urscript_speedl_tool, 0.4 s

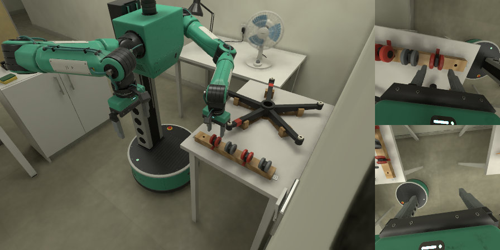R -191 476 557, 0 100 0, -54 0 -84, 110. L 102 697 746, 3 100 5, -78 -1 62, 55. Base. Camera 820, -2 66 75, 100 4 0

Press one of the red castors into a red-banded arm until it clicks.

speedl(in_tool([0.000, 0.000, 0.000, 0.00, 0.00, 0.00]), a=5) # right
rq_move(0) # right
speedl(in_tool([0.010, -0.005, 0.001, 0.00, 0.00, 0.00]), a=5) # left
rq_move(126) # left
set_base([0.000, 0.000, 0.000])
